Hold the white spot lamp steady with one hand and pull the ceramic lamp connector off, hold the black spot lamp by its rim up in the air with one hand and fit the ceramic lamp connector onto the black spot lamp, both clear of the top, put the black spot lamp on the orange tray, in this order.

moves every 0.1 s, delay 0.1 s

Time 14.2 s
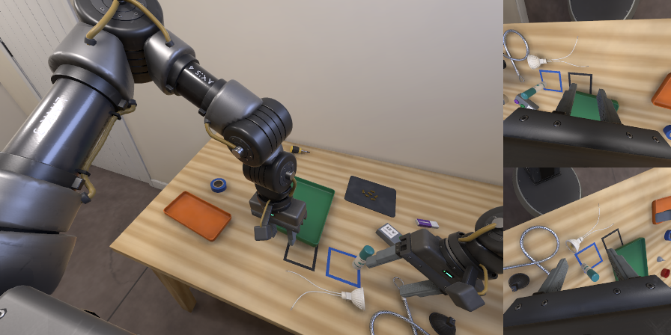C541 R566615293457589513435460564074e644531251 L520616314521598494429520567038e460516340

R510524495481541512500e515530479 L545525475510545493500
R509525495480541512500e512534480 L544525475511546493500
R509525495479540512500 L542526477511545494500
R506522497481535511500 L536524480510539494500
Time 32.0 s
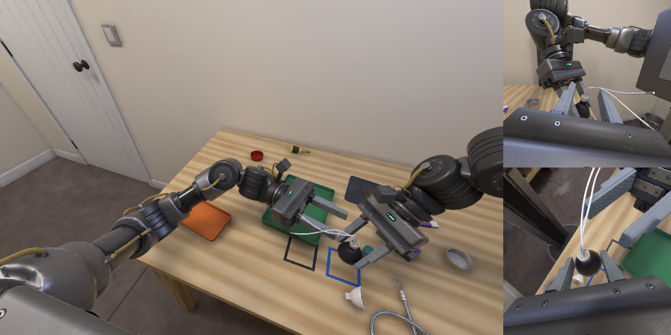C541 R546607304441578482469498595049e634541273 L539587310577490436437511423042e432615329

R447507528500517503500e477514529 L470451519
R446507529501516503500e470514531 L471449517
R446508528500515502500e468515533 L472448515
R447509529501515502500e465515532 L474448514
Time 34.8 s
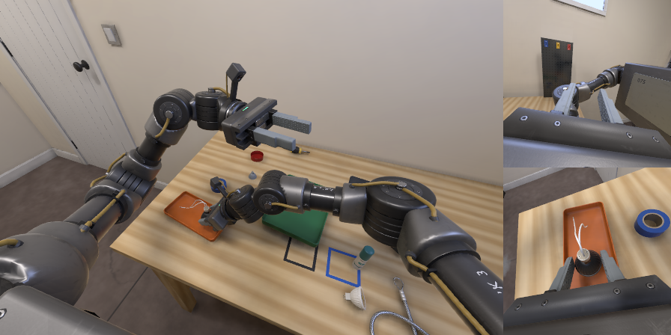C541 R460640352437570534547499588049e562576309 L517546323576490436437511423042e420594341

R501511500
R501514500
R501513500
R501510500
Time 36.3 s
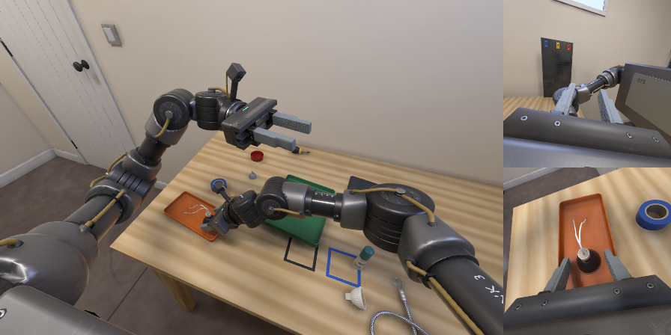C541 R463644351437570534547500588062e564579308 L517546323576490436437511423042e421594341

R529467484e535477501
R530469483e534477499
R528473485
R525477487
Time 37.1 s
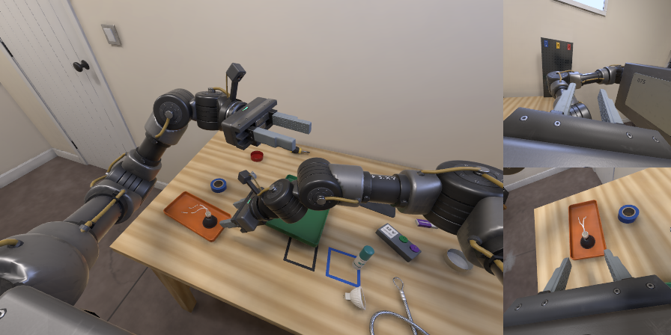C541 R482624341438570534547499588062e586565307 L517546323576490436437511423042e420594341

hold
hold
hold
hold
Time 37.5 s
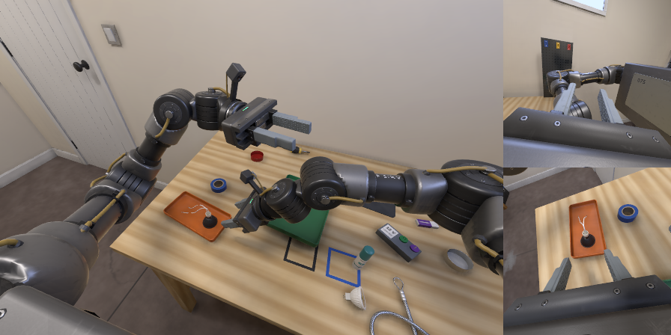C541 R482623340437570534547500588062e586565307 L517546323576490436437511423042e420594341

hold
hold
hold
hold
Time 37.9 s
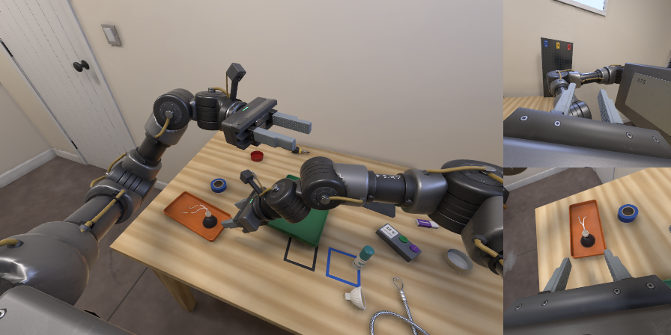C541 R482623340437570534547500588062e586565307 L517546323576490436437511423042e420594341

done
